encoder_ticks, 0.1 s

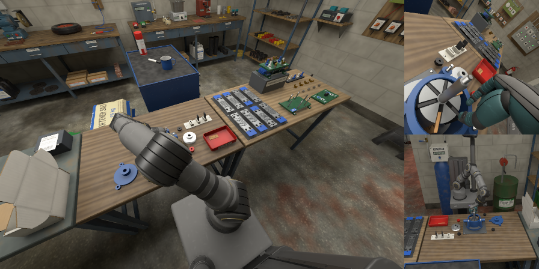R joints -60 33 -38 91 -15 77 120, 454 128 122, 3 1 -100, 1 -100 -1, 7, tips 13 25 105, 13 53 106, 6 37 61. Torso joints 513. Base. Camera 8 126 659, 56 -28 -78, -45 -89 0
1363,2420,1621,3084,1883,2926,3413,7,13,25,105,13,53,106,6,37,61,513,0,0,2048

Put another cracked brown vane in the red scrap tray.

1349,2302,1620,3216,1748,2752,3237,7,13,26,105,12,53,105,6,37,62,513,0,0,2048
